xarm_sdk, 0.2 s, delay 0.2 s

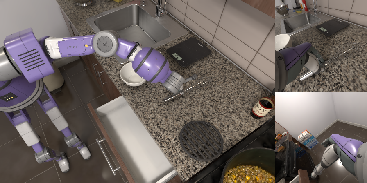R 476 -43 1186, 44 69 -57, 70 -66 -27, 96, tips 15 -12 123, 21 106 124, 4 106 125, -13 107 122. L 404 708 940, 26 31 -91, 95 -26 19, 13, tips 17 -32 124, 21 -60 125, 4 -60 125, -12 -60 121. Camera 780 269 1719, -51 28 -81, 53 85 -4
right.set_servo_cartesian([476.0, -42.8, 1185.7, -154.8, -50.8, 26.5])
right.set_gripper_position(850)
right.move_thumb(14.9, -12.0, 123.1)
right.move_index(21.1, 105.6, 124.2)
right.move_middle(3.9, 106.3, 125.3)
right.move_ring(-12.6, 106.7, 121.6)
left.set_servo_cartesian([403.8, 708.0, 939.5, 168.5, -21.4, 79.1])
left.set_gripper_position(111)
left.move_thumb(17.2, -32.2, 123.7)
left.move_index(21.0, -59.5, 124.6)
left.move_middle(4.1, -60.0, 125.5)
left.move_ring(-12.5, -59.8, 121.1)

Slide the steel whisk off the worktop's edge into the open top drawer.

right.set_servo_cartesian([476.1, -42.8, 1185.7, -154.8, -50.8, 26.5])
left.set_servo_cartesian([390.3, 650.7, 938.4, 173.6, -17.5, 61.2])
left.set_gripper_position(82)
left.move_thumb(14.3, -34.0, 122.9)
left.move_index(21.0, -59.5, 124.4)
left.move_middle(4.1, -59.1, 124.3)
left.move_ring(-12.5, -59.6, 121.0)
